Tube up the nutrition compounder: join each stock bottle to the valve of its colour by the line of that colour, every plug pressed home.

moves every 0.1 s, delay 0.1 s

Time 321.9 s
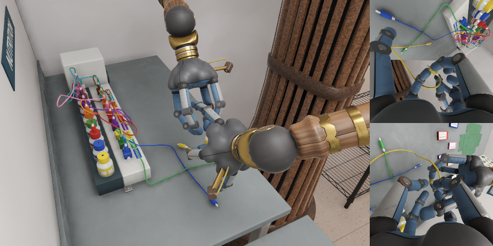C539 R516618394522577440451455425028t500476679i520498677m500524679r476500679e494558541 L519629388467564569410500457005t500512662i615500677m502487662r384500677e633532343

Ri506505502
Ri507505503
hold
Ri508504503
Ri508504503
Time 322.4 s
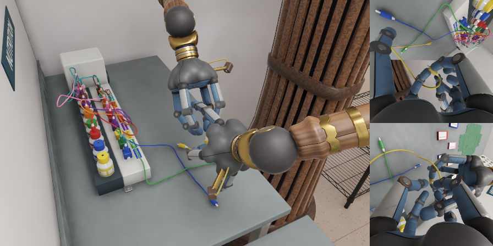C539 R516618394522577440451455425028t500476679i521500678m500524679r476500679e494558541 L519629388467564570410500457005t500512662i615500677m502487662r384500677e633532343

Ri508504503
Ri508504503
hold
Ri508504503
hold
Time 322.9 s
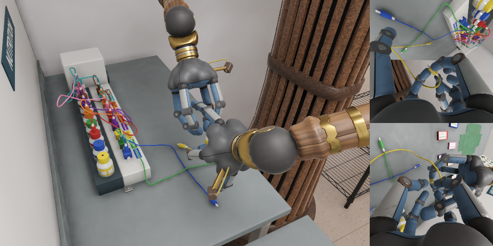C539 R516618394522577440451455425028t500476679i523500678m500524679r476500679e494558541 L519629388467564570410500457005t500512662i615500677m502487662r384500677e633532343

hold
Ri508503503
hold
Ri497498499
Ri494497498
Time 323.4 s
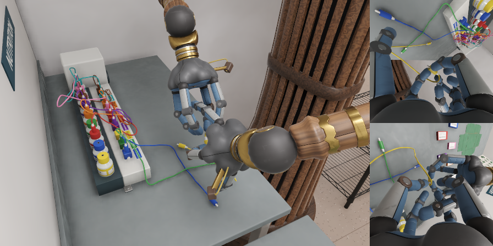C539 R516617394522577440451455425028t500476679i530503681m500524679r476500679e494558541 L519629388467564569410500457005t500512662i615500677m502487662r384500677e633532343

hold
hold
Ri498499499
hold
R501501501499500500500
R502504500i499500500m500499500
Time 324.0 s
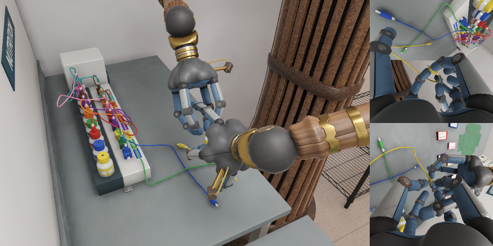C539 R516618394522577440451455425029t500476679i524500679m500524679r476500679e494558541 L519629388467564569410500457005t500512662i615500677m502487662r384500677e633532343

R503507499498501500500t500505500i495500500m500495500r504500500
R504509497497501499500i495500500
R503509497t500505500i494500500m500494500r505500500
R503506498499500500500t500505500i494500500m500494500r505500500
R502503500t500505500i494500500m500494500r505500500
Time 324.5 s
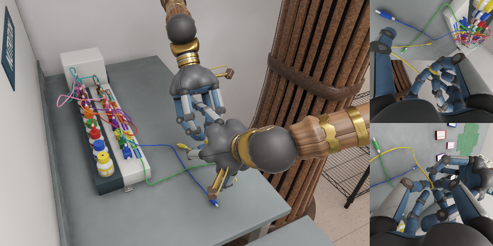C539 R517622392523574437450453427019t500481679i520500679m500520679r480500679e497560541 L519629388467564569410500457005t500512662i615500677m502487662r384500677e633532343

R501501501t500505500i494500499m500494499r505500500
Rt500505500i494500499m500494499r505500500
Rt500505500i494500500m500494500r505500500
Rt500500499i499500500m500495500r505500500
Rt500499499i500500499m500499499r506500499
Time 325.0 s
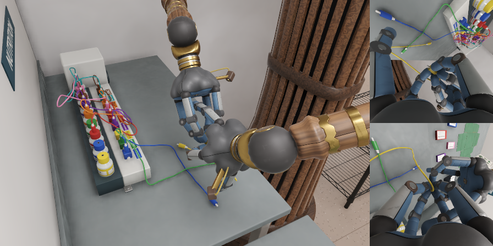C539 R518623392522574437450453427006t500487680i513500680m500512680r486500679e497561541 L519629388467564569410500457005t500512662i615500677m502487662r384500677e633532343

Rr507500499
Rt500506497i490500495m500491495r508500495
Rt500507497i488500495m500489495r508500494
hold
Rt500506497i489500495m500490495r509500495
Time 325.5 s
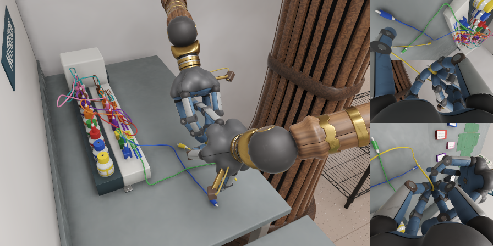C539 R518622392522574437450453427002t500488678i512500679m500510679r490500679e497561541 L519629388467564569410500457005t500512662i615500677m502487662r384500677e633532343

Rt500507496i488500493m500489494r510500494
Rt500508496i487500493m501488493r511500494
Rt500509496i486500492m501487493r512500493
Rt500510495i485500491m501485492r513500492 Lt500483485m498527476
R501499501t500510494i484500490m501484490r514500491 Lt500491493m499514489
Rt500511494i482500490m501483490r516500491 Lt500501500m500501500
R500498501t500512493i481500489m501482489r517500490 Lm500499500
Ri480500488m501481488r518500489 Lt500502500m500499500
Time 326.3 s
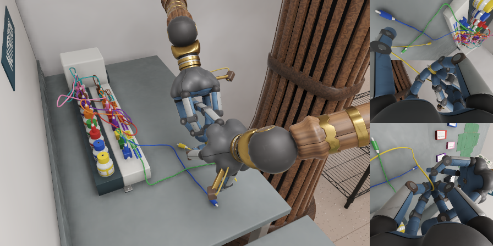C539 R518622392522574437450453427001t500488679i511500679m499509679r490500678e497561540 L519629388467564569410500457008t500513663i615500677m502486663r384500677e633532343

Rt500514492i479500487m501480487r519500488 Lt500502499m500498499
Rt500514491i478500486m501479486r520500487 Lt500503499m500497499
R501499502t500515491i477500485m501477485r521500486 Lt500508500i514500493m499491500r486500493
Rt500516490i476500484m501476484r522500485 Li517500491m498493501r483500491
Ri475500483m501475483r523500484 Li517500490r479500487
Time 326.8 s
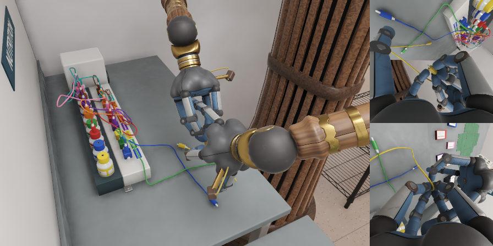C539 R518622392522574437450453427001t500489679i511500679m499509679r491500678e497561540 L519629388467564569410500457020t500520662i622500674m502480662r377500674e633532343

Rt500517489i474500482m501474482r524500483 Li516500489r483500487
Rt500518489i473500481m501473481r525500483 Li514500490r488500491
Rt500519488i472500480m501472480r526500482 Li511500492r488499491
Ri471500479m501471479r527500481 Lr487499489
L501499501i502500498r484499486
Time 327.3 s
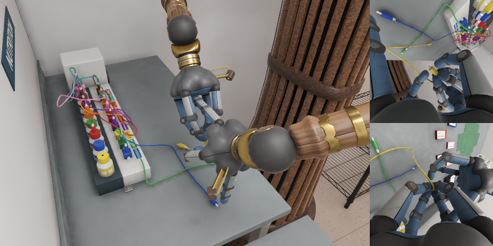C539 R518622392522575437451453427000t500489679i511500679m499509679r491500678e497560541 L519629388468565569410500457026t500523662i645500659m500477663r365500667e633532343

L503501498r482499483
L505503493
L509503483499500500500i503500497r484499485
L514503472497500499500r488500487
L519502461494500497500r495500495
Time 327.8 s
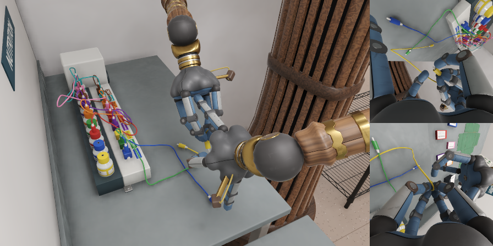C539 R518622392522575437451453427000t500489679i511500679m500509679r491500678e497561540 L522631382468566568410500457026t500523662i643500660m500477663r351499655e634532343

L523500454490500496500r502500502
L522498456489500495500r503500503
L517498466491500496500r504500504
L510498480494501497500
L505499492
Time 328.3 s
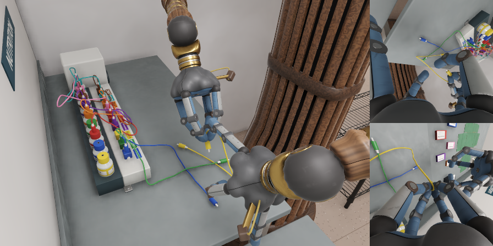C539 R518622392522574437450453427000t500489679i511500679m500509679r491500678e497561541 L532632360473578557410500457026t500523662i643500660m500477663r354500657e638521337

hold
L500499501
hold
hold
hold
hold
